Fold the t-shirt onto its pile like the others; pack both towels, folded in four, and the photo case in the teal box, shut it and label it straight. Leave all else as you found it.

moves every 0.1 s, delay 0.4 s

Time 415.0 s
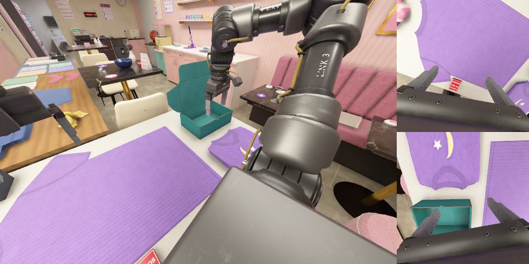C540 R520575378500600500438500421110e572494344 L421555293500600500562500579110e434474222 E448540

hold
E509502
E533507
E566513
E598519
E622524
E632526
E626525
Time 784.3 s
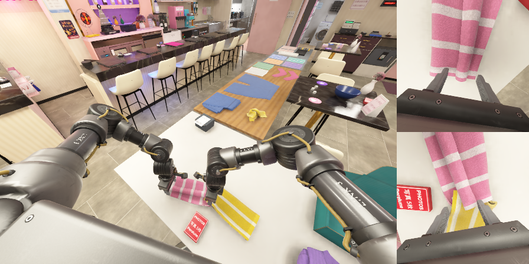C545 R516677310500600500529500596066e568575309 L463681323500600500470500404065e415577340 E515545

L500491499
R500499499
hold
R500500500
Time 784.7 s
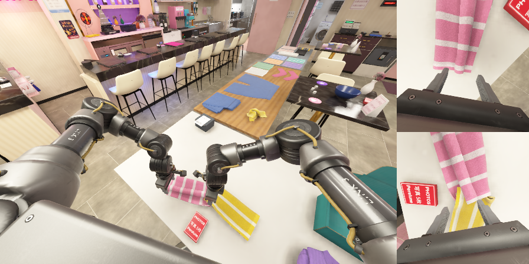C545 R516669308500600500529500596066e569570310 L463671322501600500470500404065e413571341 E515545

R495507505500500500494 L501507502500500500494
R485520514500499500500 L501518506500499500500e504509499
R479528519500498500489 L501526509500498500490
R478530520500498500500e474525494 L501527509500498500500
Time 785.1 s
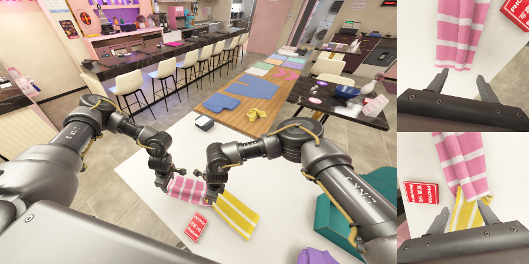C545 R516668308500600500529500596066e569569310 L463669322500600500470500404065e413569341 E515545

R483526517501498500500e480526493 L501524508500498500500
R488522511e485522493 L501520505
R494518506e490516495 L501517502
R498515502e496515495 L501514500
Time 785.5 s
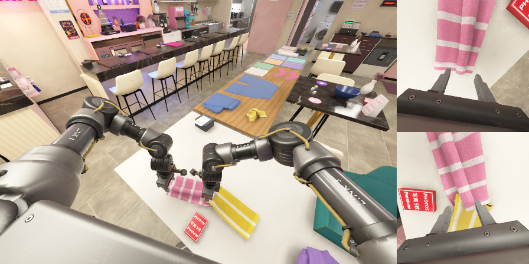C545 R511674313500600500528501596055e563574309 L463675324500600500472500404054e414572341 E515545

R499512500500500500497e499514495 L500512500
R500509500e500511496 L500509500
R500506501500500500490e500509497 L500506501500500500489
R501503503 L501503503
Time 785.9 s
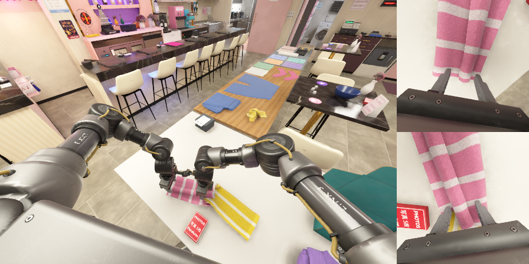C545 R506684318500600500527500596055e557583307 L464684326500600500473500404054e416578340 E515545

R502502505500500500490 L501501505500500500490
R502502506 L501501506500500500490
R502501506500500500490 L501501506500499500490
R502501506 L502501506500499500490
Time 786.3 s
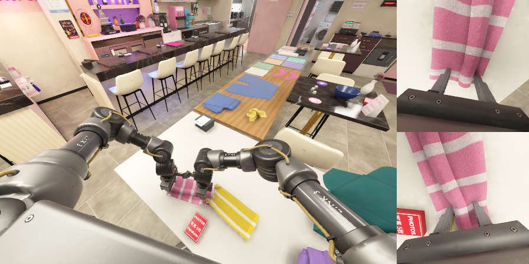C545 R506688318500600500526500596045e556587305 L464688326500600500473500404054e416581339 E515545

R502502506499500500490 L502501506499500500490
R502501506499500500490 L501501505499500500490
R501501504 L501501505500500500490
L500501502500500500490
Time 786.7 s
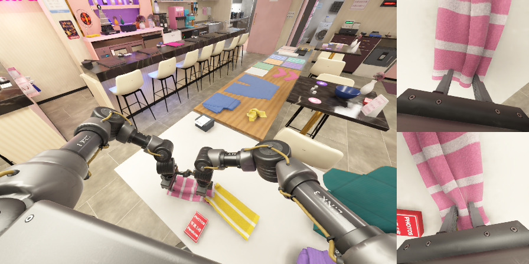C545 R506688320500600500526500596026e556587305 L464688328500600500474501404043e416580340 E515545

L500501501500500500490
hold
hold
R500501499500500500508 L499501499500500500509
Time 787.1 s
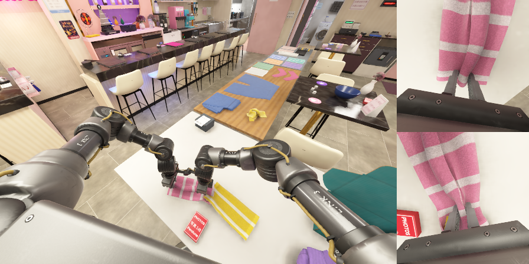C545 R507688322500600500526500597016e556587305 L465688330500600500474500404023e417580340 E515545

R500501497500500500515 L499501498500500500516
R499501496 L499501496
R499501496500500500513 L499500496499500501519
R499500495 L499500496
R499500495500500500509 L499500495500500500509
